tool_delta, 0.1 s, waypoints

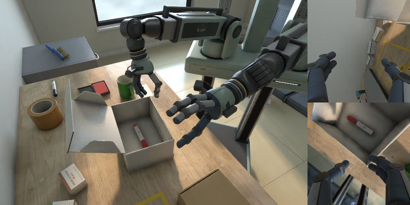R -20 472 583, 22 96 -19, -83 29 48, 45, tips 0 -32 146, 12 31 147, -12 31 147. L 57 336 283, -82 25 -51, 19 97 17, 109, tips 0 64 146, 12 -62 147, -12 -62 147. Camera 619, 0 67 75, 100 1 0

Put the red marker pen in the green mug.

R529472510491496460499t500500500i500500500m500500500 L500501500500500500499t500500500i500500500m500500500
